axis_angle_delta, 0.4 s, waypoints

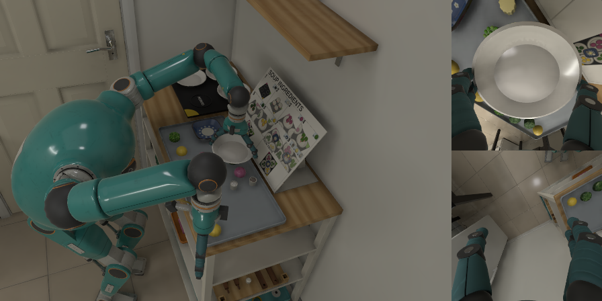R 470 -407 312, 0 1 -100, 0 100 1, 126, tips 0 -75 146, 12 74 147, -12 74 147. L 509 131 102, 1 0 -100, 95 -31 1, 126, tips 0 87 138, 12 -86 139, -12 -86 139. Base. Camera 513 -860 1039, -2 72 -69, 99 10 7

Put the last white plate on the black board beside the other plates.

right position: 0.0 0.0 0.0
left position: -4.2 9.2 0.1; rotation: 0.91 0.42 0.08 0.5; thumb: 0.0 -1.1 0.6; index: 0.0 0.8 0.4; middle: 0.0 0.7 0.3
base: 0.0 0.0 0.0
